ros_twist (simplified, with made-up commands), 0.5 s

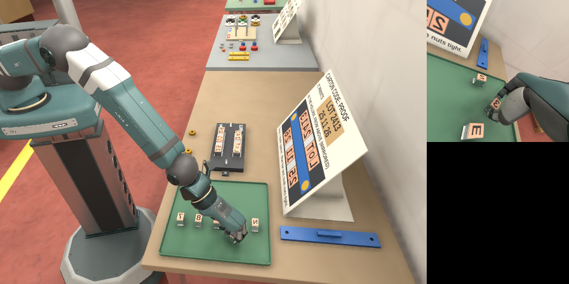R 499 549 30, -5 5 -100, 72 70 0, 11, tips 16 29 124, 15 66 125, 6 44 71. Base. Camera 885 461 671, -77 11 -63, 18 98 -5

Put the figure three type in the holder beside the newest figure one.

twist: {linear: {x: -0.057, y: 0.017, z: 0.088}, angular: {x: -0.01, y: -0.01, z: 0.08}}
gripper: {position: 0.008}
thumb: {thumb_x: 0.000, thumb_y: 0.000, thumb_z: 0.000}
index: {index_x: 0.000, index_y: 0.000, index_z: 0.000}
middle: {middle_x: 0.000, middle_y: 0.000, middle_z: 0.000}
cmd_vel: {linear: {x: 0.000, y: 0.000}, angular: {z: 0.000}}
